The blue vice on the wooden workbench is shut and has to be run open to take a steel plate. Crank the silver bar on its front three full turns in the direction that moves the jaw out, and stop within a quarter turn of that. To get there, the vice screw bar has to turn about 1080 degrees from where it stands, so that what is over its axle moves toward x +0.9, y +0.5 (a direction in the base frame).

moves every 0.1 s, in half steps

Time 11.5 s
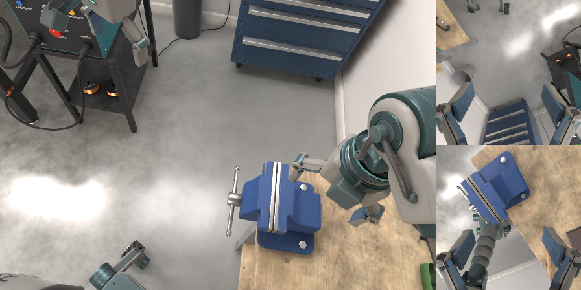C562 R550609287500600500579500439096e562575210 L464604353500600500421500561096e386563336

R498498499 L498498499
L502502494497496498500
L506508487491490496491
L511516481483484493500
L515522476477480491490
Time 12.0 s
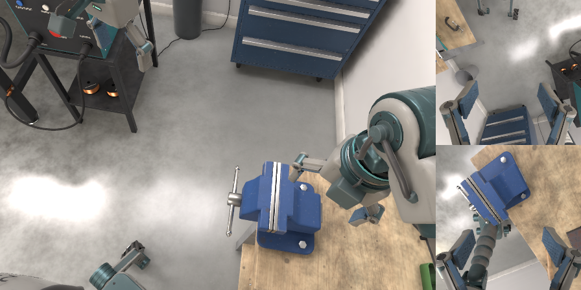C562 R550609287500600500579500439096e562575210 L466607351505599491416509553085e386565338

L516526474475478490500
L517526473474476489490
L517526473474476489500
L519524474474476489490
L517524476474476489500
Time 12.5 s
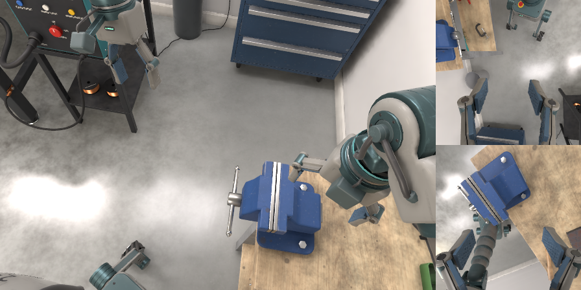C562 R550609287500600500579500439096e562575210 L471615344519593469408528528062e384571342

L517524476474476489491e490522510
L519524474474476489500
R498496496 L520524475475476490491
L520524475475476490500e487540518
L520522475474476489491e484546518
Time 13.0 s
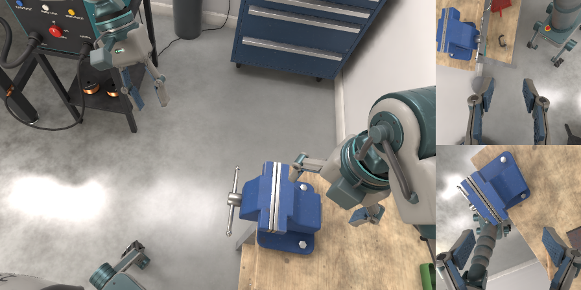C562 R550609287500600500579500439096e562575210 L477622337536581454408540498043e380579345

L520522475475476487500e487542515
L520524475475476487491e485544514
L520522475474478489500e488546514
L522522476474478489490e488552514
L525522476475476490500e486554512
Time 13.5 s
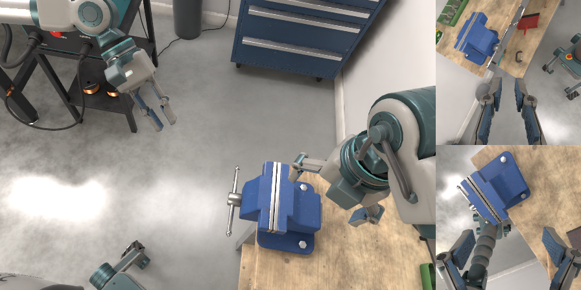C562 R550609287500600500579500439096e562575210 L484629331555564446416544468019e375591348

L522520476475476490491e487556511
L522520476475476487500e487552508
L523522477475476487495e490554507
L525522476474476489500e493552507
L523520477474476489495e495554504
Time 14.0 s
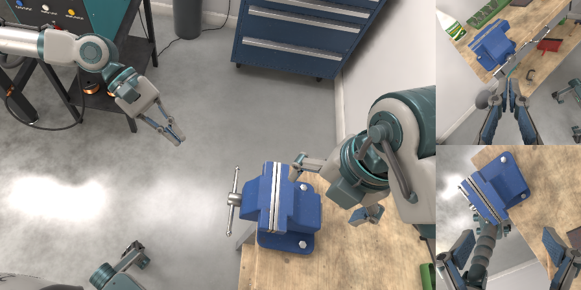C562 R550609287500600500579500439096e562575210 L491636325573544447431540439000e372605350

L525520479474476489500e498556503
L525518479476476488500e496552502
L523520477476476488500e502550501
L525520479474476489500e509550501
L528518478474476489500e512550501
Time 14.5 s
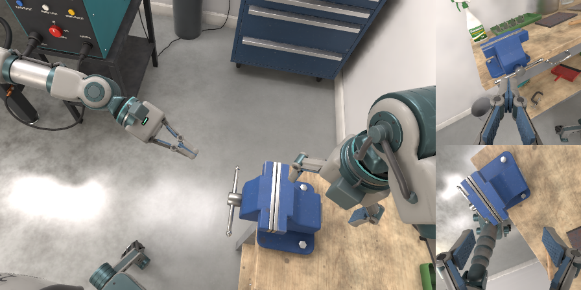C562 R550609287500600500579500439096e562575210 L498642320587524457451528417000e372618351

L526520477475476490500e517550500
L528518478475474490500
L528518478474474489500
L527518480474476489500
L528518481475476490500
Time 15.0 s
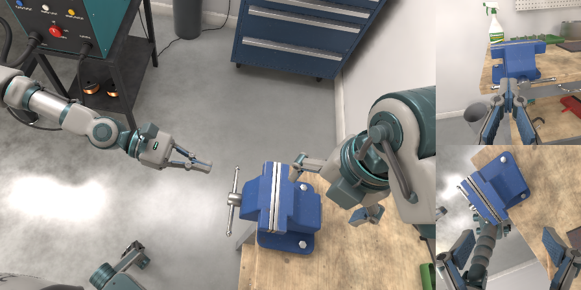C562 R550609287500600500579500439096e562575210 L506648315597507475475509404000e377630351

L524514483480480491500e532556493
L518510486484484491500e523550492
L510504490489490495500e516532494
L503498495e507514497
hold
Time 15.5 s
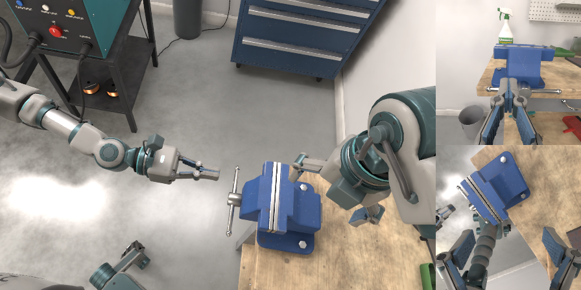C562 R550609287500600500579500439096e562575210 L510650312599500485485500401000e383639350

hold
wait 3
L498494496
hold
hold
L501498498
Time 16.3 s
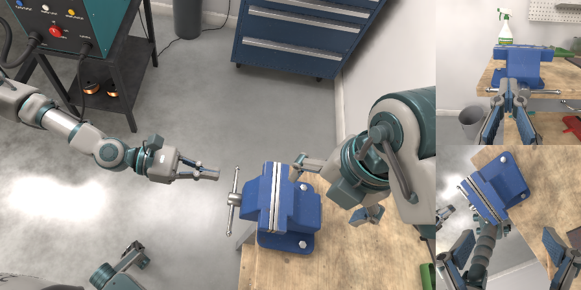C562 R550609287500600500579500439096e562575210 L510650312599500485485500401000e383639350

L519502501
L537506504
L545508505500498500500
L544510504
L535508503
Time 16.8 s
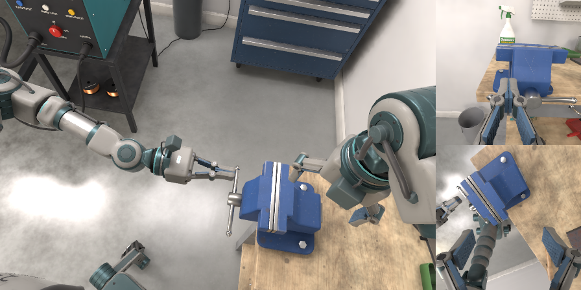C562 R551609287500600500579500439096e562575210 L519653313599500485485500401000e392642350

L524506500
L513502499
hold
hold
hold
hold
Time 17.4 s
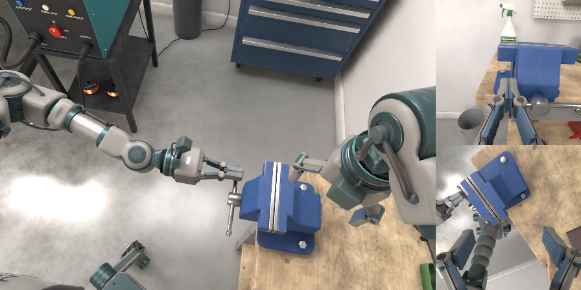C562 R550609287500600500579500439096e562575210 L523654314599500485485500401000e395643349

L498522506
L499550509
L495568497
L493584478
L488580447
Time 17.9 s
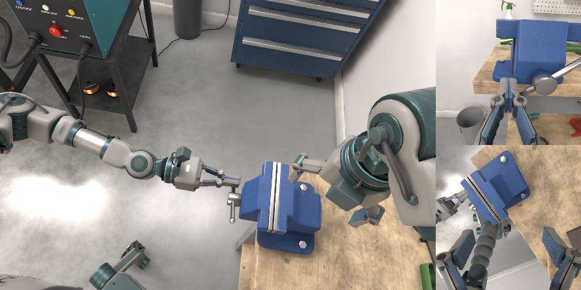C562 R550609286500600500579500439096e562575210 L523667313599499485485500401000e393657343

L483560417
L481514398
L481472396
L483436410
L490408439
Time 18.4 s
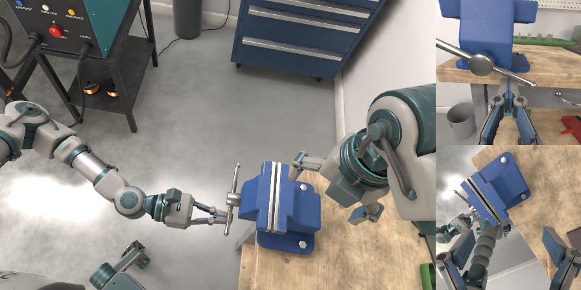C562 R550609287500600499579500439096e562575210 L519668291599500487487499401000e399659342

L498396486e529420538
L501396526
L506416563
L510450590e466446520
L511494601e463482508
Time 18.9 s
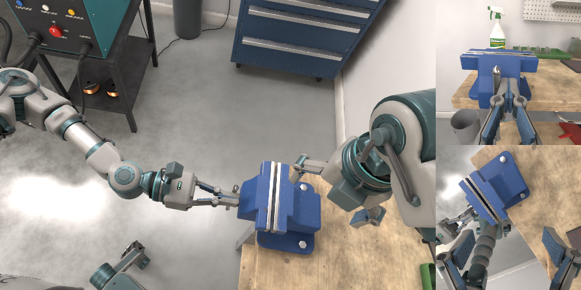C562 R551609286500600500579500439096e562575210 L520648299599501484484499401000e399640350

L511534601
L508572579
L500596544
L492600494
L486596454
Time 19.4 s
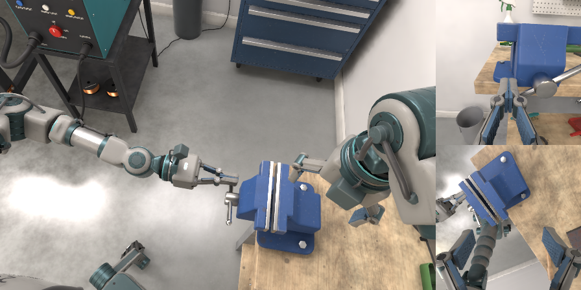C562 R550609287500600500579500439096e562575210 L521666313599499485485500401000e391658342

L484562420
L482518401
L482476401
L482442404
L488410437
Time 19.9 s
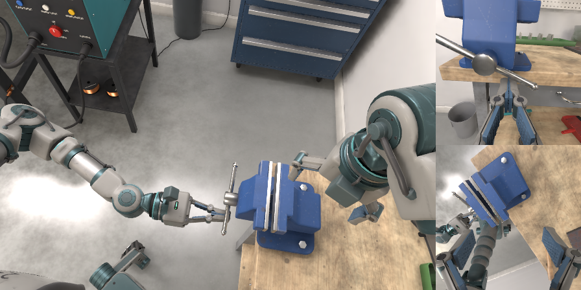C562 R550609287500600499579500439096e562575210 L517668292599500487487499401000e397661341

L495396479
L503400524
L507412559e492408539
L509450587e473428528
L512490604
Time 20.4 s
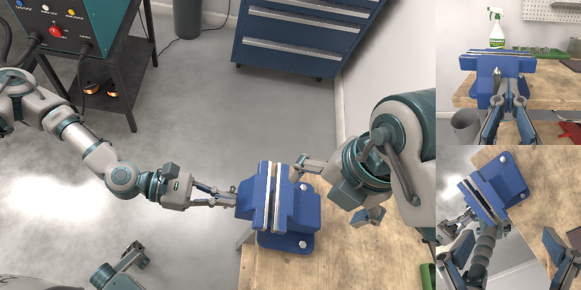C562 R551609286500600500579500439096e562575210 L518648299599501484484499401000e398640350

L511534601
L509566587
L500594544
L493602500
L487592456
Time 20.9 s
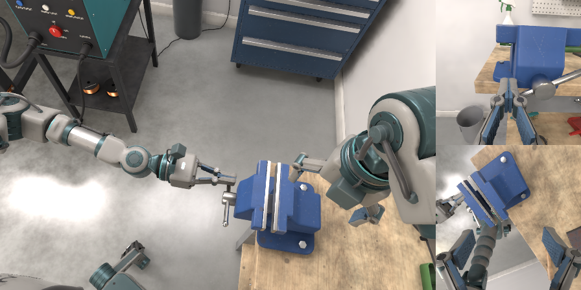C562 R550609287500600500579500439096e562575210 L520665313599499485485500401000e390658342

L484572422
L482524404
L481482398
L481442406
L485414428
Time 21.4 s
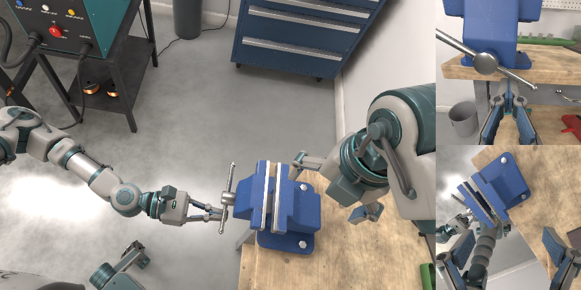C562 R550609287500600499579500439096e562575210 L516669293599500487487499401000e394662340

L495400477
L502398518
L507412556e494412540
L510444586e478414534
L512484597e470456515
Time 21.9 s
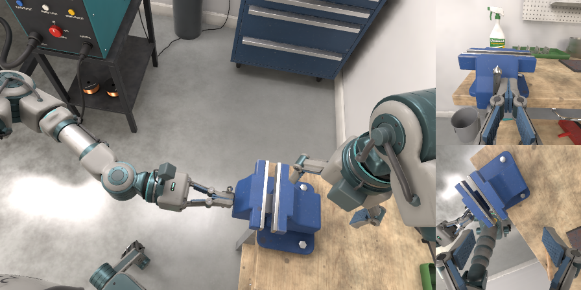C562 R551609286500600500579500439096e562575210 L517648299599501485485499401000e396641350

L510518596e465506497
L507540581e470540486
L503548554
L499534526
hold
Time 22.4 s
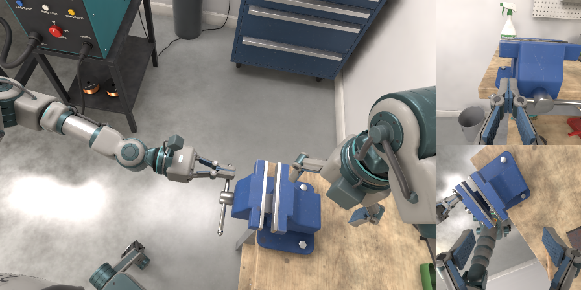C562 R551609287500600500579500439096e562575210 L519656315599500485485499401000e389647348

hold
L498498499
L496496499
L481492499
L463486501500500500529
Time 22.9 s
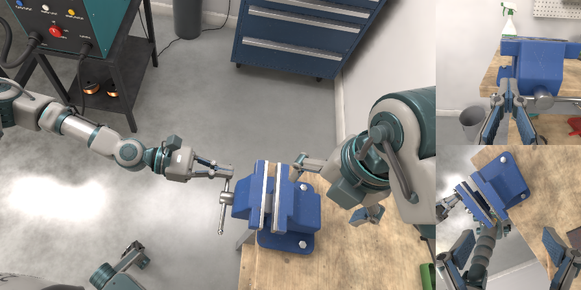C562 R551609287500600500579500439096e562575210 L517656316599500485485500401000e388647348

L440480502
L423478502501500498540
L413478502501500498540
L412480504500500500540
L423482504500502500540
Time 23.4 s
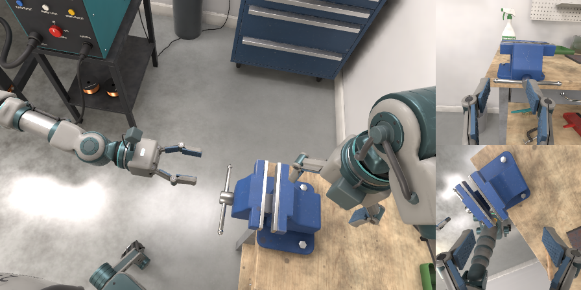C562 R550609287500600500579500439096e562575210 L497651317599501486486500401065e366642344

L436486504500502500531
L453490501
L468492500
L486494500
hold
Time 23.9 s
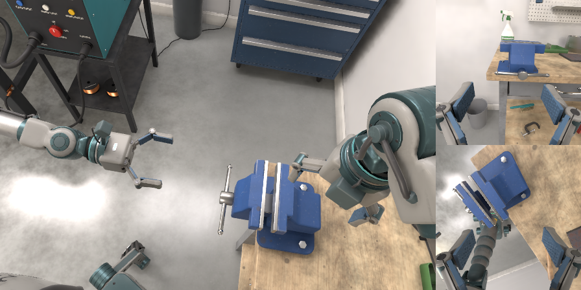C562 R550609287500600500579500439096e562575210 L485649318599501485485500401096e353641338

hold
hold
hold
hold
hold
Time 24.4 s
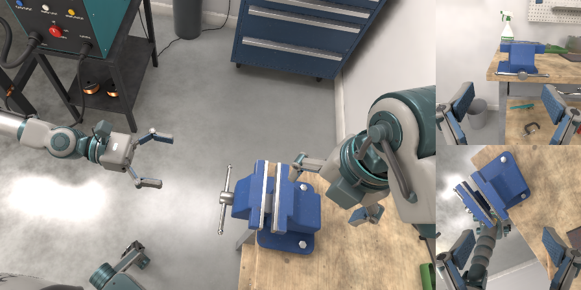C562 R550609287500600500579500439096e562575210 L485649318599501485485500401096e353641338

hold
hold
hold
hold
hold
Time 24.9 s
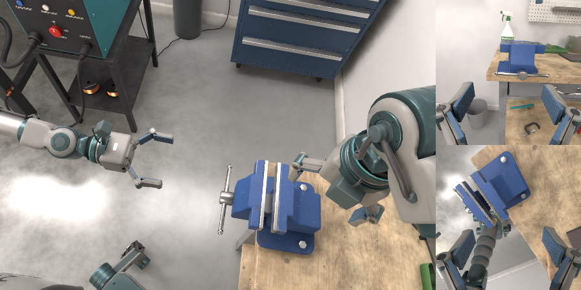C562 R550609287500600500579500439096e562575210 L485649318599501485485500401096e353641338

done
